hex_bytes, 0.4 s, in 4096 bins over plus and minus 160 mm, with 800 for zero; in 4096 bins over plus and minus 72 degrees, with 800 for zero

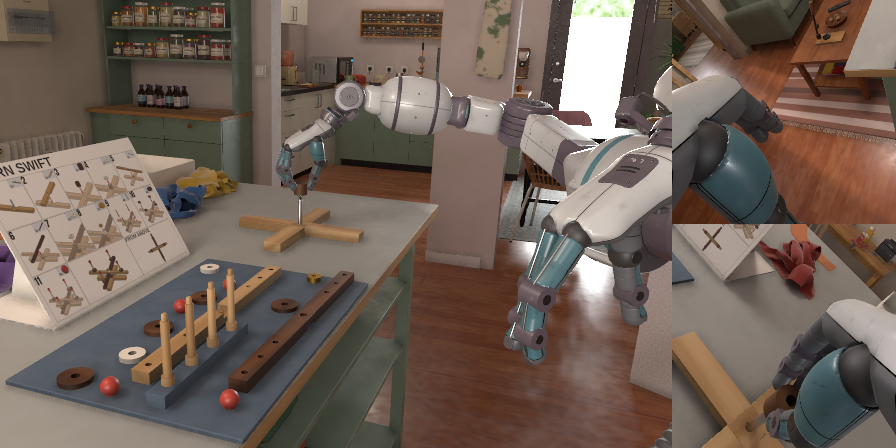R -80 346 1531, -2 100 -1, -100 -2 -9, 23, tips 21 37 153, 30 78 155, 6 82 154. L 236 241 515, 0 100 0, 90 0 44, 119, tips 21 14 152, 30 -130 154, 6 -130 154. Base. Camera 1331, 1 28 96, 100 -3 0

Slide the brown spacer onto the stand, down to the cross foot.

8037FE866800800800EE0800800800800800800800800800800800800800800800000800800800800800800800800800800800800
